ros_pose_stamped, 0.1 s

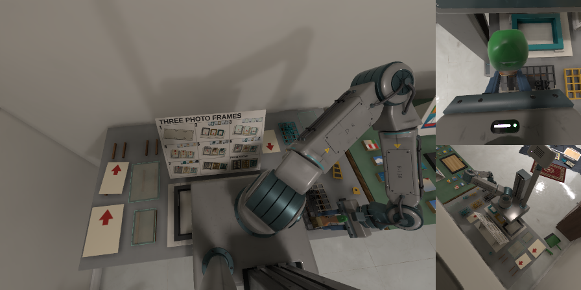R 8 -252 86, 4 54 -84, 100 4 7, 35. Base. Head -6 62. Camera -13 143 797, 47 -5 -88, -10 -99 0
pose: {position: {x: 0.0081, y: -0.2517, z: 0.0865}, orientation: {x: -0.658, y: -0.698, z: -0.219, w: 0.180}}
gripper: {position: 0.0346}
base: {forward: 0.0000, left: 0.0000, turn_left: 0.000}
head: {pan: -0.103, tilt: 1.083}

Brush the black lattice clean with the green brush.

pose: {position: {x: 0.0156, y: -0.2518, z: 0.0851}, orientation: {x: -0.658, y: -0.698, z: -0.219, w: 0.180}}
gripper: {position: 0.0247}
base: {forward: -0.0001, left: 0.0000, turn_left: 0.000}
